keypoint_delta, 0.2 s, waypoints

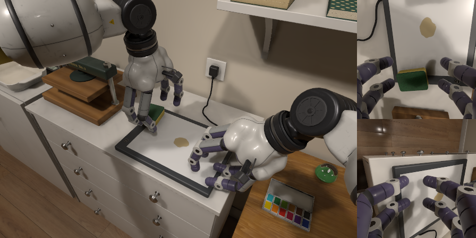R 94 527 397, -49 82 29, -71 -57 42, 31, tips 30 -29 235, 29 27 234, -29 27 234, -29 -28 235. L -63 486 599, 12 98 13, -56 17 -81, 109, tips 30 67 235, 29 -67 235, -29 -67 234, -29 67 234. Camera 585, 1 66 75, 100 -1 0

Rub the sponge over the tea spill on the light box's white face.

R498501500506504498499500502t500498501i500501500m500501500r500500499 L492500516507499488483501513t500500500i500500500m500500500r500500500
